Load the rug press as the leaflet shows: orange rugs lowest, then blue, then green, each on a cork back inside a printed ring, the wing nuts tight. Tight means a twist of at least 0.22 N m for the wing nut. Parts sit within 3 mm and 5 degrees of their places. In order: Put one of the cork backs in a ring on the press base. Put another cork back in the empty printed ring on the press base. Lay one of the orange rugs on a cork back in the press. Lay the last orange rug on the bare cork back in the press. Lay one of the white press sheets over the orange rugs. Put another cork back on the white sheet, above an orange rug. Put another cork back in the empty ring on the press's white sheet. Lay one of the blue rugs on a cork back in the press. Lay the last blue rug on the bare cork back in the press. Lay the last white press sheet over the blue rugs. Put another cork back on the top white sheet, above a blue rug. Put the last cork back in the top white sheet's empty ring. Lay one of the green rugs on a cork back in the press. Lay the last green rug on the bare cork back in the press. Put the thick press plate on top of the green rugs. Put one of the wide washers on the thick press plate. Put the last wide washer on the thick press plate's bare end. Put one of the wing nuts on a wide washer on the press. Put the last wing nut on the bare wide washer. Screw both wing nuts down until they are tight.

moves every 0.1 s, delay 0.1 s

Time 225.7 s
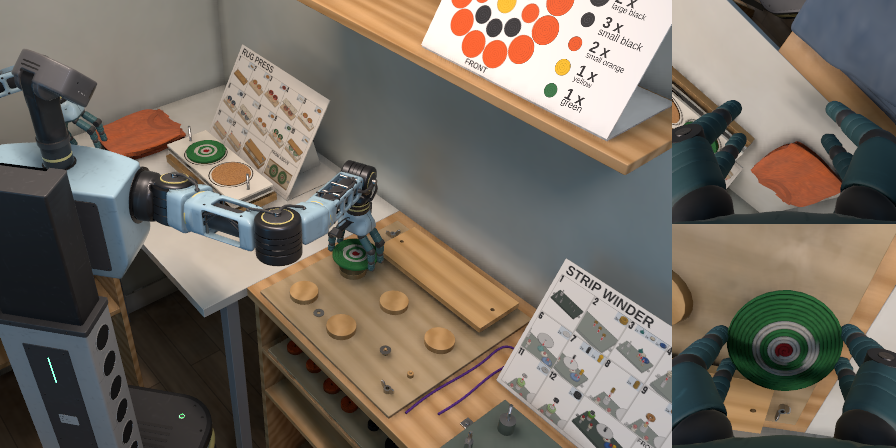C539 R519800597500600500420500560101t518442631i519560631m481560632r481442631e478736532 L340777678531595497407531520077t519547631i519453631m481453631r481547631e257737642

hold
R500486499
R498471501
R491456508
R482452516500498500500
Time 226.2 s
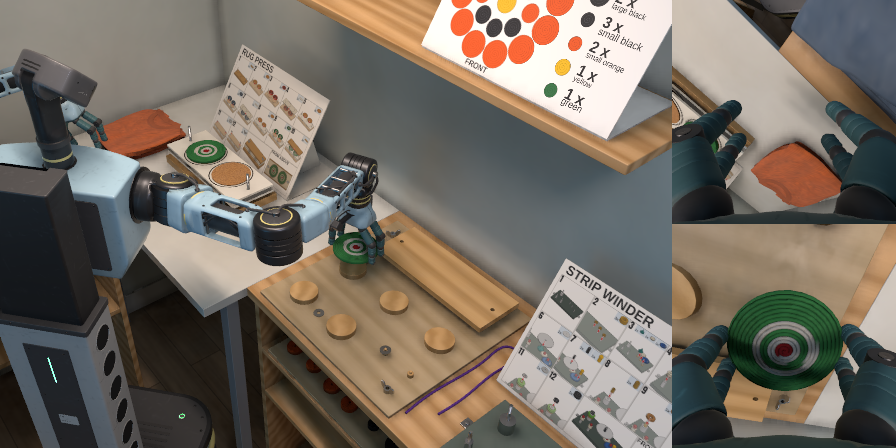C539 R519795597500600500420500560101t518442631i519560631m481560632r481442631e478735532 L340777678531595497407531520077t519547631i519453631m481453631r481547631e257737642

R475462522500492500500
R471477526500484501500e508506511
R464490534500479501500
R457496541500477501500
R451499546500477500500
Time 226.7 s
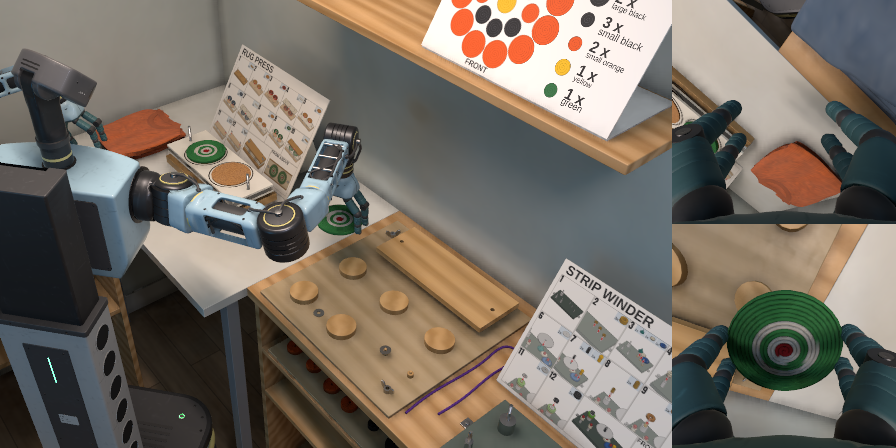C539 R507782608500600500410500544101t518442631i519560631m481560632r481442631e480736536 L340777678531595497407531520077t519547631i519453631m481453631r481547631e257737642

R448499548500477500500
R447499548500477500500
R448499548501477501500
R448500548501478501500
R449500548501478501500
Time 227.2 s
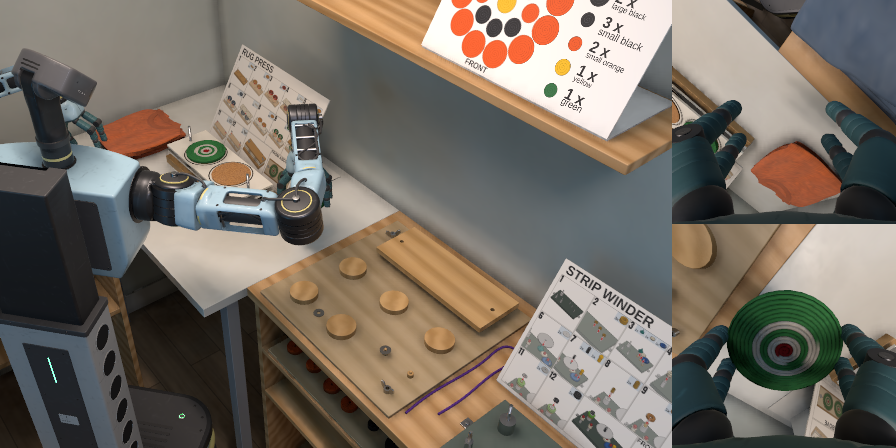C539 R483782631500600500400500508101t518442631i519560631m481560632r481442631e488740556 L340777678531595497407531520077t519547631i519453631m481453631r481547631e257737642

R448499548500478501500
R448499548500477501500
R448499548501477500500
R448499548501477500500e490508565
R448499548501477500500
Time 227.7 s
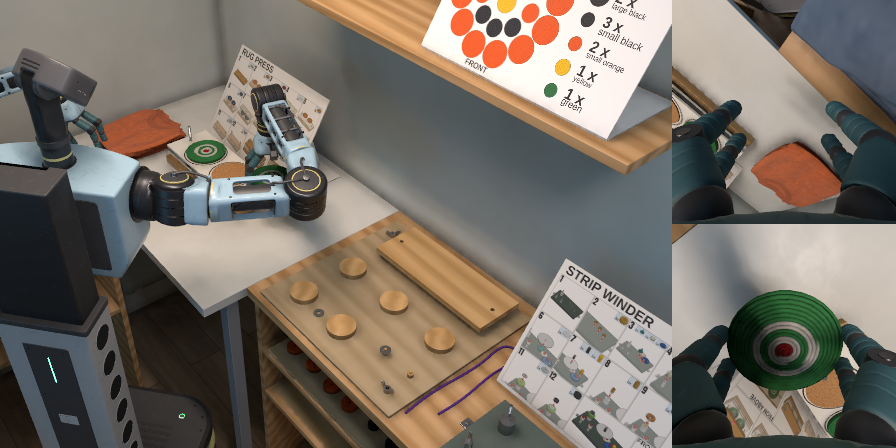C539 R461782653500600499404500474101t518442631i519560631m481560632r481442631e489745584 L340778678531595497407531520077t519547631i519453631m481453631r481547631e257737642

R449499547501477500500
R452500545501477500500
R456502541501478500500
R461508536501481501500
R467515530501486501500
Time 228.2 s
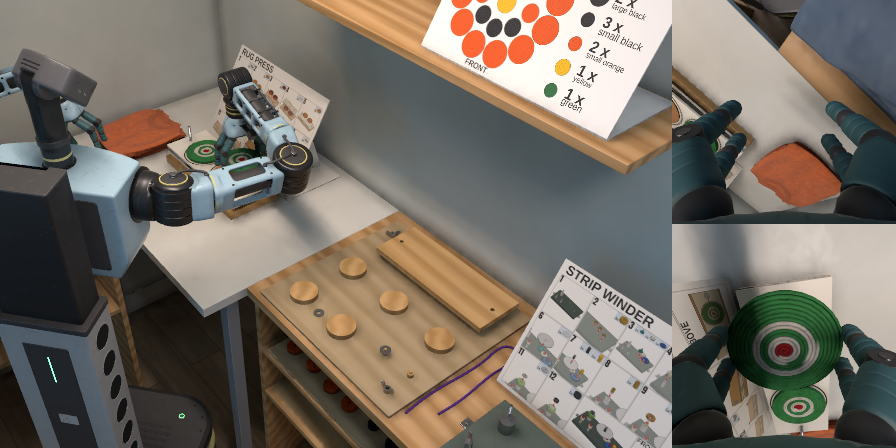C539 R441783672500600499418499443101t518442631i519560631m481560632r481442631e478747609 L340778678531595497407531520077t519547631i519453631m481453631r481547631e257737642

R477523521501491500500
R487528512
R495522505
hold
R501503499
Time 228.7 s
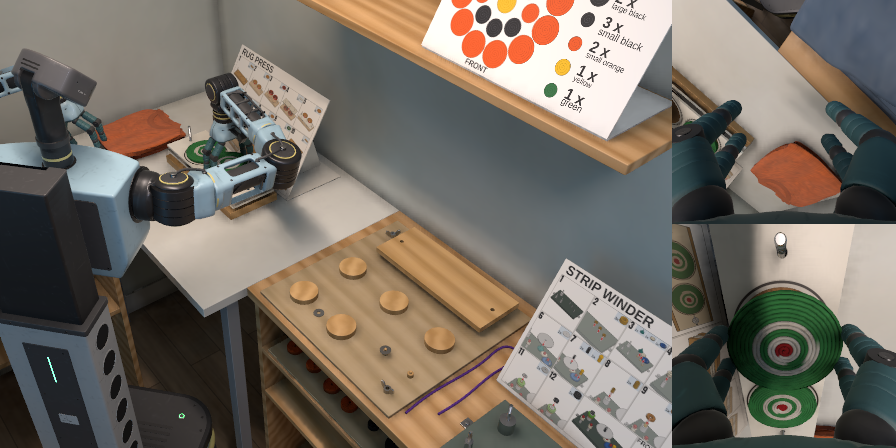C539 R434792678500600499422499437101t518442631i519560631m481560632r481442631e473750614 L340778678531595497407531520077t519547631i519453631m481453631r481547631e257737642

hold
hold
R500500499
hold
hold
R500500498
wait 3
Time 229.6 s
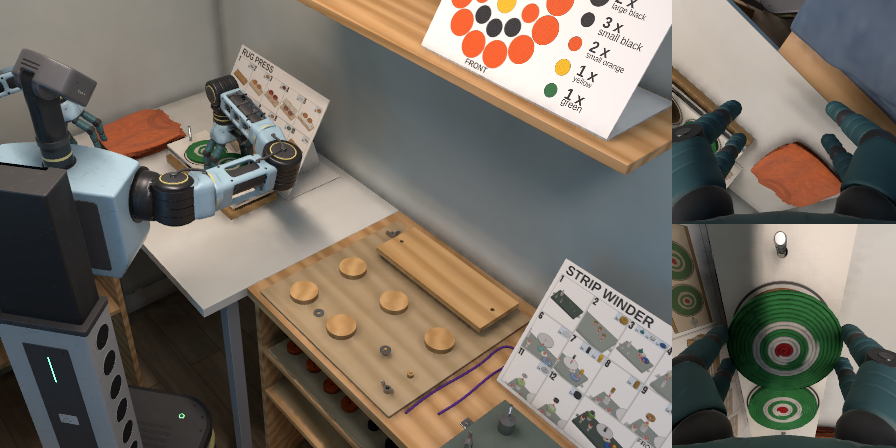C539 R435793678500600500422500437101t518442631i519560631m481560632r481442631e474751614 L340778678531595497407531520077t519547631i519453631m481453631r481547631e257737642

R501506500501501500500i501488503
R502512501
R502516501
R501515500t500505501i500491502m500492502r500507502
R500510499t500502501i500497501m500497501r500502501
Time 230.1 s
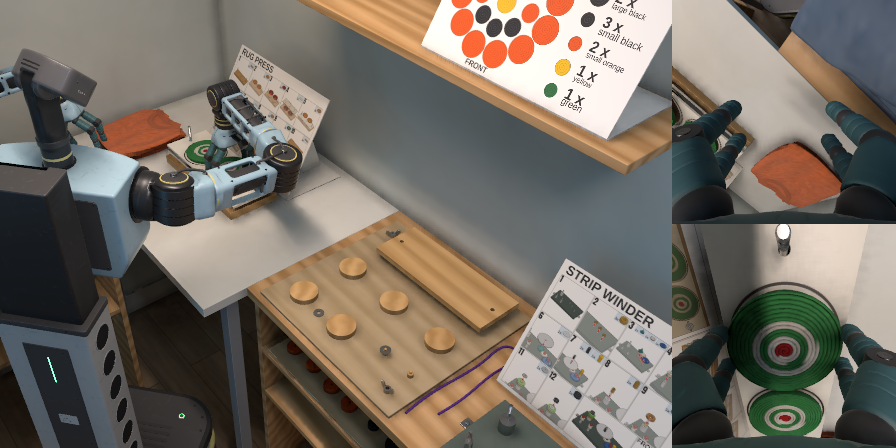C539 R435797679500600500422500438101t518442631i519560631m481560632r481442631e474753613 L340778678531595497407531520077t519547631i519453631m481453631r481547631e257737642

Rt500499500i500501500m500501500r500499500
Rt500497500i500503500m500503500r500497500
Rt500495500i500505500m500504500r500495500
Rt500492500i500505500m500504500r500494500
Rt500495500
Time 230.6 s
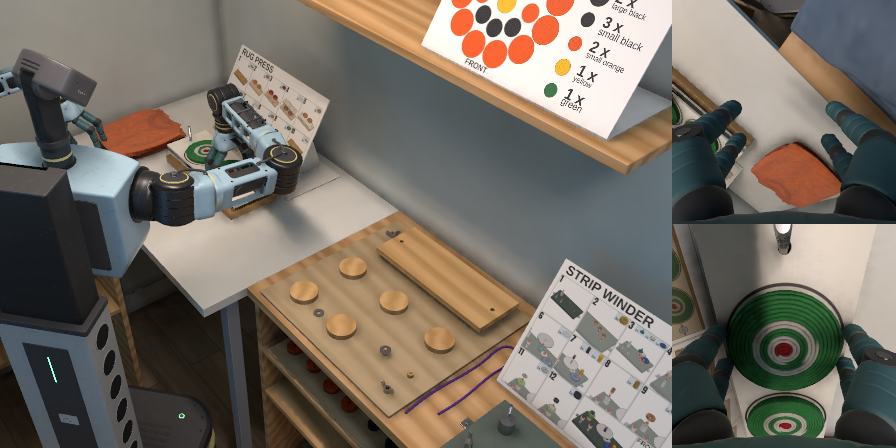C539 R435799679500600500422500438112t519436631i519565631m481564631r481436631e474753613 L340778678531595497407531520077t519547631i519453631m481453631r481547631e257737642

hold
hold
R500497499
R500496499
R500496499
hold
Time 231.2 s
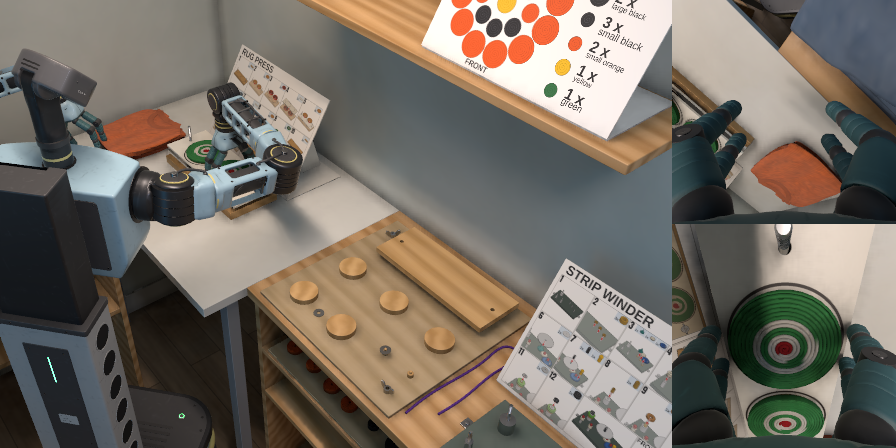C539 R435798679500600500422500438112t519434631i519566631m481566631r481434631e474753613 L340778678531595497407531520077t519547631i519453631m481453631r481547631e257737642

hold
hold
R500487500 L504500510t500505500i500496500m500496500r500504500
R500474501500501501500t500506500i500494500m500494500r500506500e498487505 L509501524
R498462509500505503500t500512500i500488500m500488500r500512500 L517503543t500504500r500503500
R497459519500512505500t500512500 L522504558500500499500
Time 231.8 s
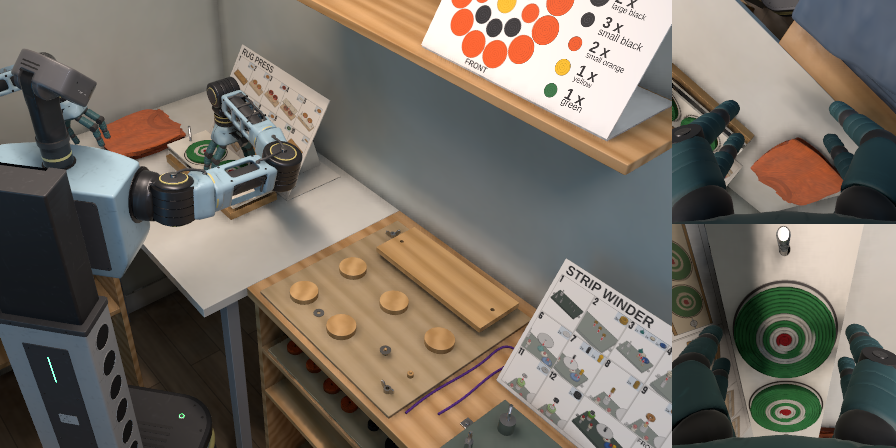C539 R435791680499600500421499439106t519439631i519562632m481561632r481439632e474750614 L342778685531595497407531520085t519551631i519450631m481450631r481550631e262737646

R494468532501522508500t500510499i500490499m500490499r500510499 L527505568
R492480541501530511500t500503501i500496501m500496501r500504501 L528505573
R490491548500535514500t500502500i500497500m500497500r500503500 L528505572502500499500
R490495551500537515500t500504500i500496500m500496500r500504500 L527504569
R489497551499537515500t500508500i500490500m500490500r500510500 L522503557
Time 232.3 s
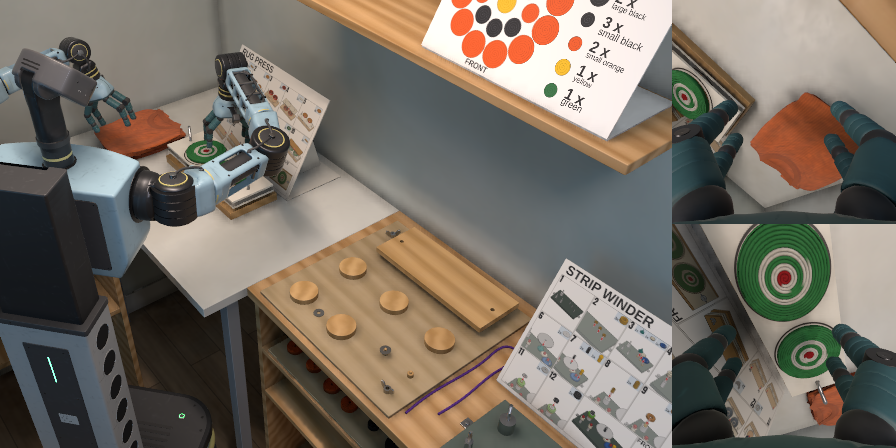C539 R431782698483598503404484477087t519449631i519552632m481551632r481448632e463746625 L354780715532595495408532520086t519551631i519449631m481449631r481551631e287738660

R490498549498535514500t500501500i500499500m500499500r500501500 L516503541
R491499540498529512500t500497500m500502500 L509501523
R493499530499522509500i500504499r500496499
R495499516500513505500m500503499
hold
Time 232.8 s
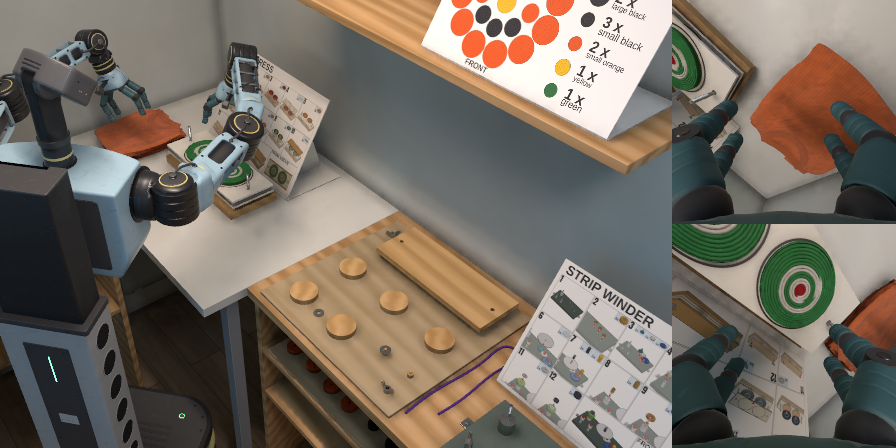C539 R428781714469595509407468516086t519449631i519551631m481550632r481450631e448743634 L358781727532595496407532520086t519551631i519449631m481449631r481551631e303737662

hold
R500500499501501500500
hold
hold
hold
hold
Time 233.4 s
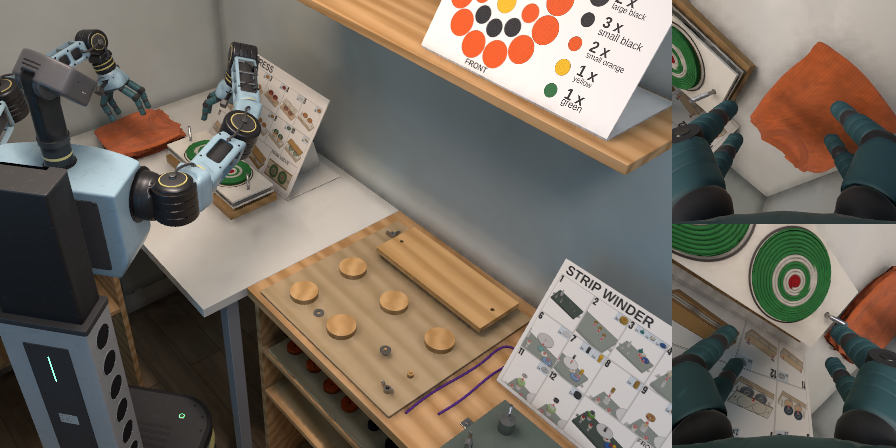C539 R427781715468594510407467518086t519449631i519551631m481551631r481449631e448743634 L359781727532595497407532520086t519551631i519449631m481449631r481551631e302737662

hold
R500499497
hold
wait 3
B493498497
B481494491
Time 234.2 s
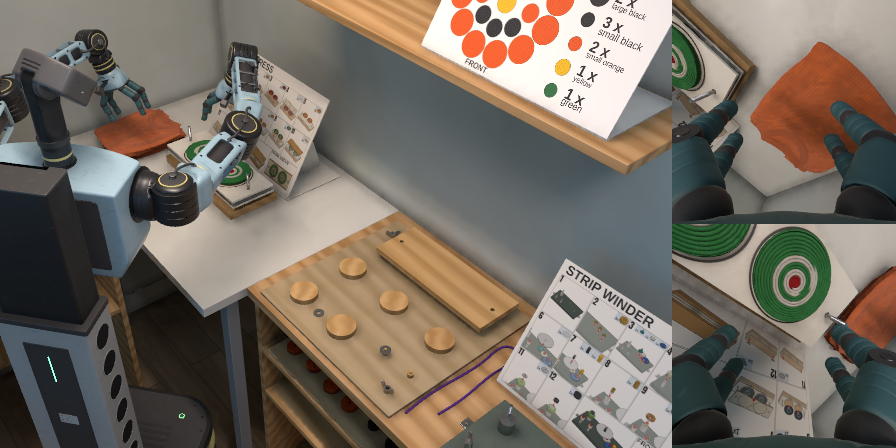C539 R428781715469594510407467518086t519449631i519551631m481551631r481449631e449743632 L359781727532595497407532520086t519551631i519449631m481449631r481551631e303737661

B467490485
B456487479
B447485475
B441484472
B439483472
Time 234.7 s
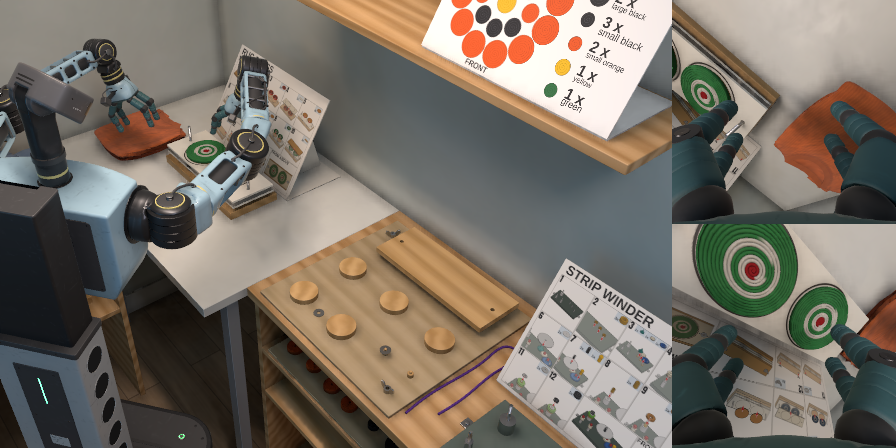C539 R439781687469594513409467524086t519449631i519551631m481551631r481449631e456743600 L371781704532595495409532527086t519551631i519449631m481449631r481551631e311737641

B441483472
B446484474
B454487478
B465490484
B478494490
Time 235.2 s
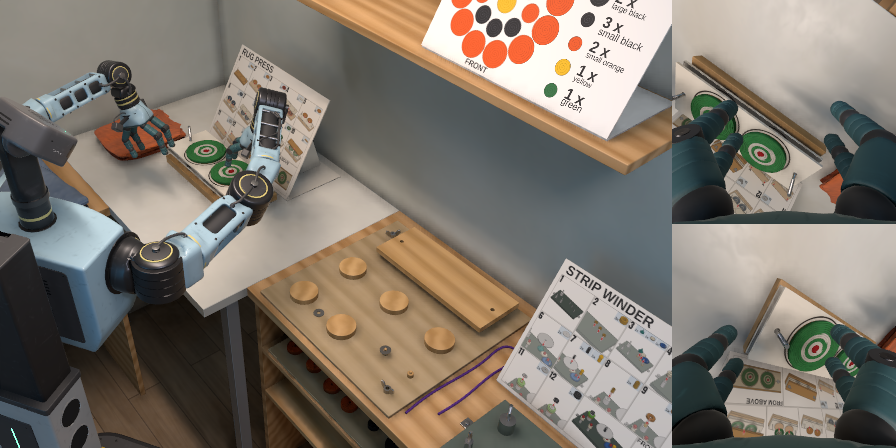C539 R452781650470594516411467533086t519449631i519551631m481551631r481449631e459743565 L386780673531595492412532535086t519551631i519449631m481449631r481551631e321738617

B491497495
B501494494
B507485487
B510474477
B513464468
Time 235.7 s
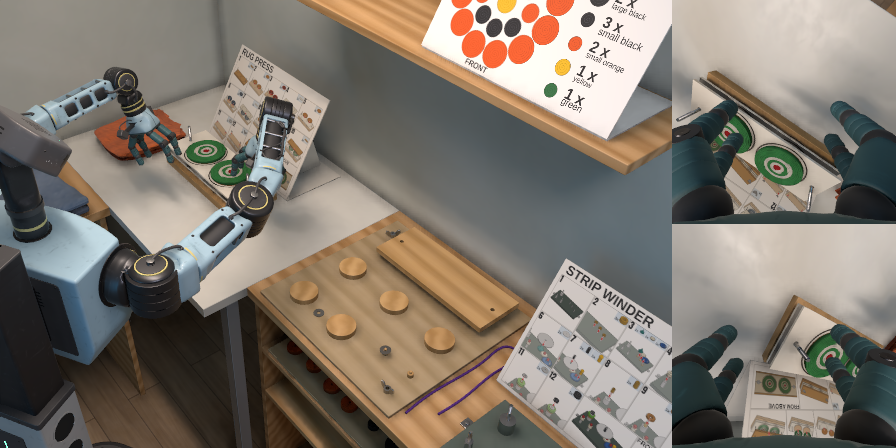C539 R460781644472595516412468536086t519449631i519551631m481551631r481449631e467743558 L395782669532594490413533538086t519551631i519449631m481449631r481551631e331738617

B515455461
L502499497500500500500 B517448455
B519442450
B520438445
B521435443
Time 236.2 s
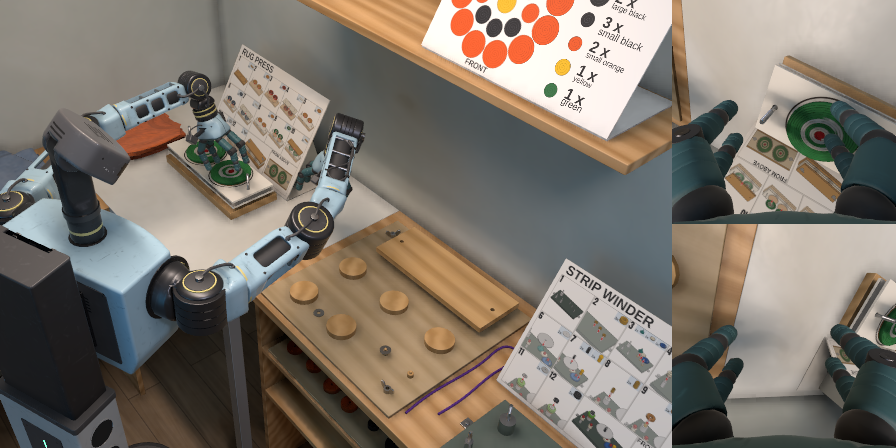C539 R508781623474594521420467550086t519449631i519551631m481551631r481449631e504743536 L448781659529594486421533551086t519551631i519449631m481449631r481551631e379738617

B521434442
B521435443
L498499498 B520438445
B519443449
B517449454
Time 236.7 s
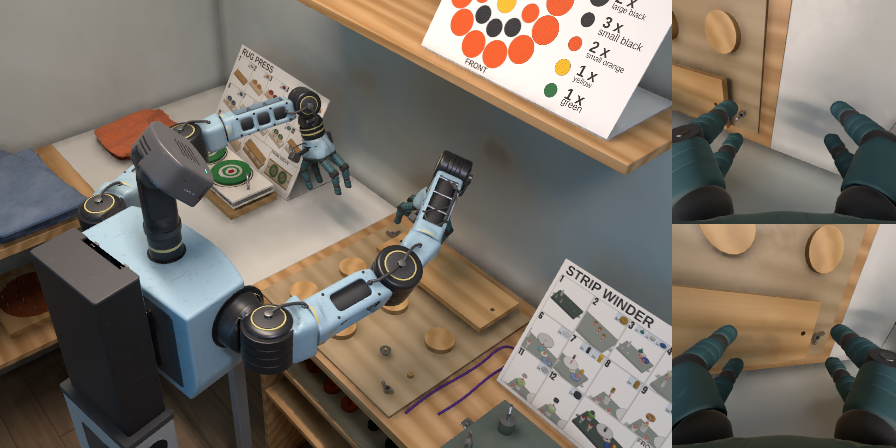C539 R565781585479594526432467565086t519449631i519551631m481551631r481449631e541743502 L513781633525595480433532567086t519551631i519449631m481449631r481551631e435738607

B515456461
B512464469
B509474477
B506485486
hold
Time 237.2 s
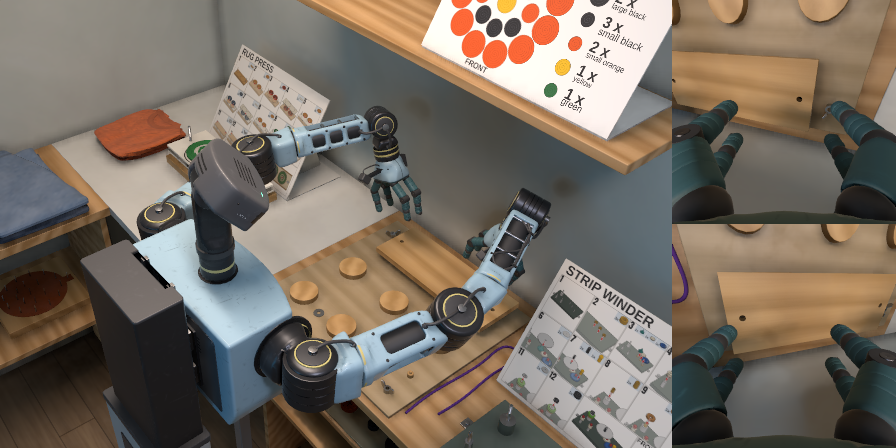C539 R592781560482594528440467572086t519449631i519551631m481551631r481449631e556743484 L546781613523595477441532574086t519551631i519449631m481449631r481551631e461738599

hold
hold
hold
hold
hold
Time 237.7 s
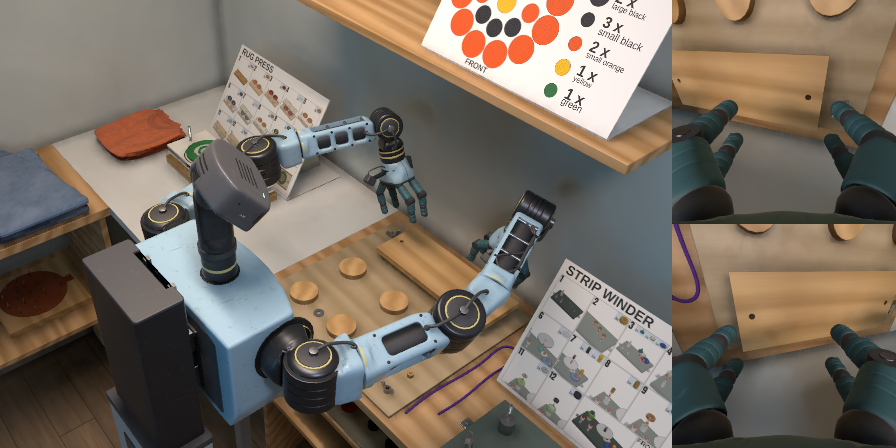C539 R593781559482594528440467573086t519449631i519551631m481551631r481449631e557743482 L548781612523595477442532575086t519551631i519449631m481449631r481551631e463738598

hold
hold
R498508498 L498508499
R498519498 L499519498
R499533497 L499533498
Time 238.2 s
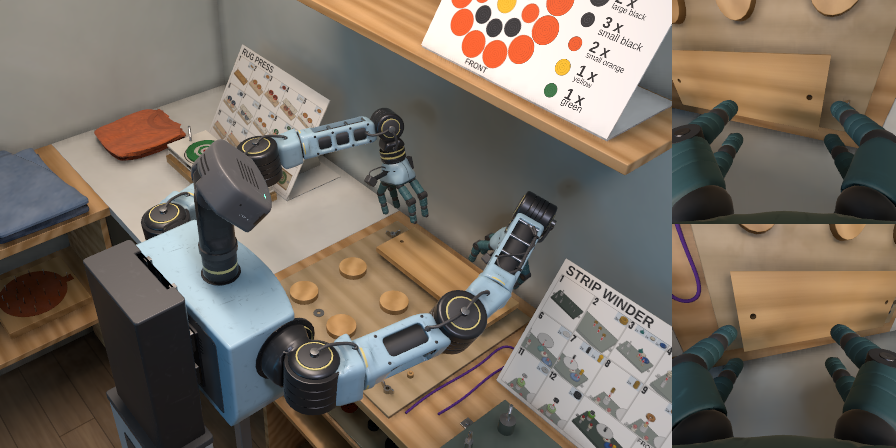C539 R593782558482594528440467573086t519449631i519551631m481551631r481449631e557745482 L548782612523595477442532575086t519551631i519449631m481449631r481551631e463739598

R499540497 L499540498
R498538497499500500500 L499538498
R498531497 L499530498
R498518498 L498518498
R498508498
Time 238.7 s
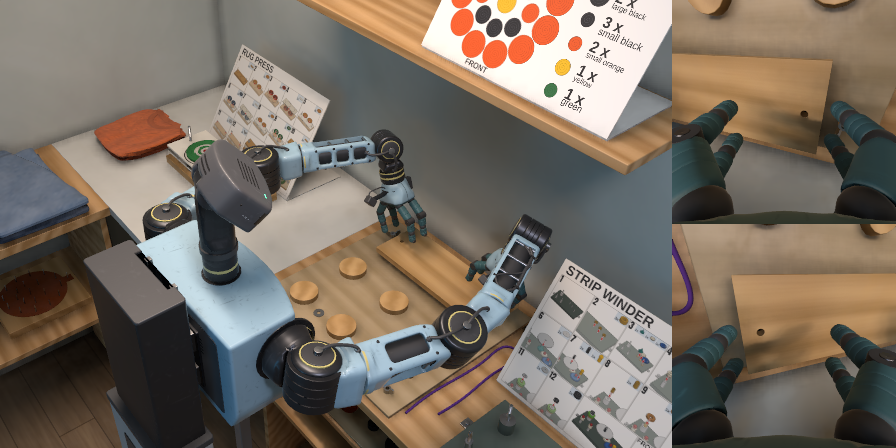C539 R593798558482595527440468573086t519449631i519551631m481551631r481449631e558752481 L548798611523595477442532575086t519551631i519449631m481449631r481551631e463745599

hold
hold
hold
R500508499 L500507499
R500517498501500500500 L500516499
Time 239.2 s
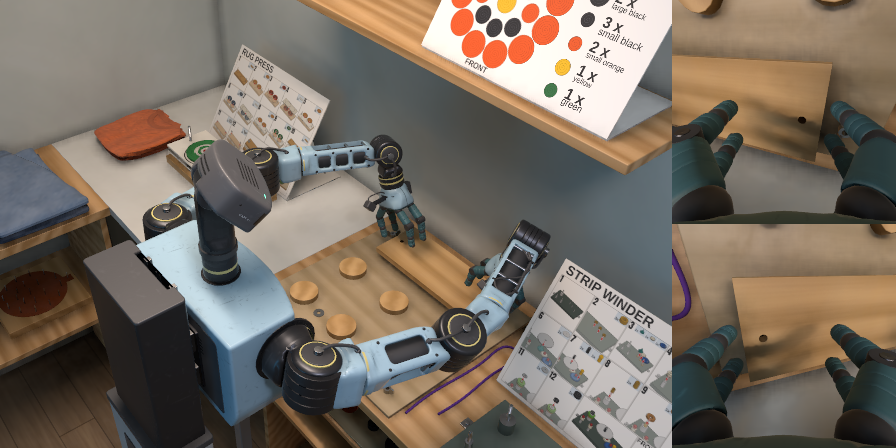C539 R593799558482595527440468573086t519449631i519551631m481551631r481449631e557752481 L548799611523595477442532575086t519551631i519449631m481449631r481551631e462746599

R500524498 L500523499499501500500
R499523498 L499523499
R499515499 L499515498
R498507500 L499507498
R494501504 L502501494
